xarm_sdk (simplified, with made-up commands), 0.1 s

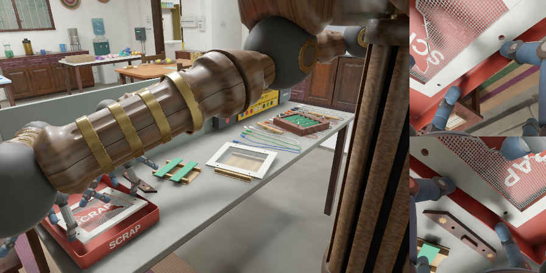R 622 320 854, 0 -2 -100, 100 5 0, 90, tips 0 -55 179, 146 0 157, 0 55 179, -146 0 158. L 570 550 854, 0 2 -100, -100 -7 0, 90, tips 0 55 178, 146 0 157, 0 -55 179, -143 0 160. Base. Camera -174 692 1397, 65 -65 -39, -71 -70 -3
right.set_servo_cartesian([621.7, 320.3, 853.8, -179.9, 1.0, 92.6])
right.set_gripper_position(392)
right.move_thumb(0.0, -54.9, 178.7)
right.move_index(145.9, 0.1, 157.5)
right.move_middle(0.2, 54.8, 178.7)
right.move_ring(-145.8, -0.1, 157.7)
left.set_servo_cartesian([570.4, 549.5, 854.0, 179.9, 1.4, -86.0])
left.set_gripper_position(392)
left.move_thumb(0.0, 54.8, 178.5)
left.move_index(145.7, 0.1, 157.4)
left.move_middle(0.2, -54.8, 179.1)
left.move_ring(-143.5, 0.2, 159.9)
base.move(0.0, 0.0, 0.0)

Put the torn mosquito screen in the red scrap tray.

right.set_servo_cartesian([620.9, 321.9, 841.5, -179.9, 0.8, 92.2])
right.set_gripper_position(399)
right.move_thumb(0.0, -56.4, 178.9)
right.move_index(146.0, 0.1, 157.4)
right.move_middle(0.0, 55.0, 178.6)
left.set_servo_cartesian([570.6, 548.0, 841.7, 180.0, 1.2, -85.6])
left.set_gripper_position(388)
left.move_thumb(0.0, 53.8, 178.9)
left.move_index(145.3, 0.1, 157.9)
left.move_middle(0.4, -55.1, 179.2)
left.move_ring(-146.7, 0.2, 156.7)
